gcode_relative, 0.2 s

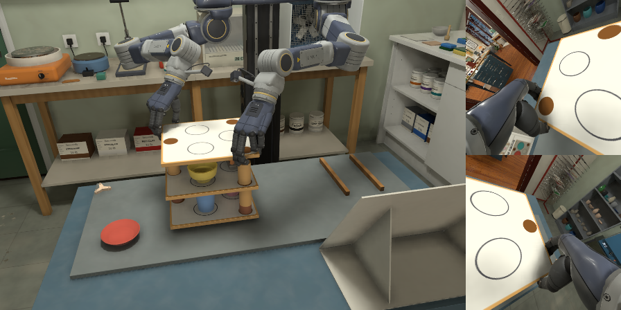R 394 -400 211, -1 -1 -100, 68 -73 0, 46, tips 4 16 123, 21 83 125, 6 70 124, -10 43 56, -22 42 51. L 591 -205 210, 1 1 -100, -72 69 1, 46, tips 5 -16 124, 21 -82 125, 6 -71 124, -10 -43 56, -22 -41 51. Base. Camera 1369 -364 649, -87 13 -48, 17 98 -3

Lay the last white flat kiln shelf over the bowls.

T1 G91 G1 X-1.6 Y-0.7 Z-10.5 A0.2 B-0.2 C-0.3 S31.0
T2 G91 G1 X-0.2 Y-1.0 Z-9.5 A0.0 B0.0 C0.0 S30.6
T2 M100 (thumb) -0.1 1.8 0.0
